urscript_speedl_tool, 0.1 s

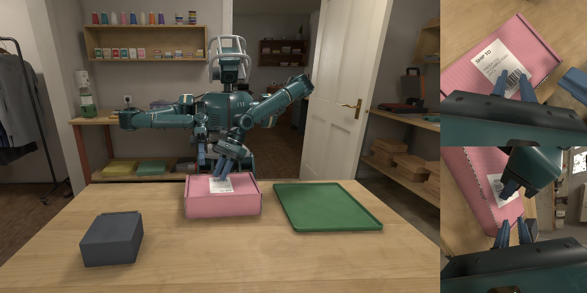R -69 328 779, 8 50 -86, 1 -87 -50, 17. L -3 364 723, -40 85 -35, -65 0 76, 26. Base. Camera 1303, 0 33 94, 100 0 0

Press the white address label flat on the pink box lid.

speedl(in_tool([-0.058, 0.041, 0.007, 0.34, -0.06, 0.61]), a=5) # right
rq_move(122) # right
speedl(in_tool([-0.049, -0.081, -0.169, 0.21, 0.13, -0.28]), a=5) # left
rq_move(102) # left
set_base([0.000, 0.000, 0.00])
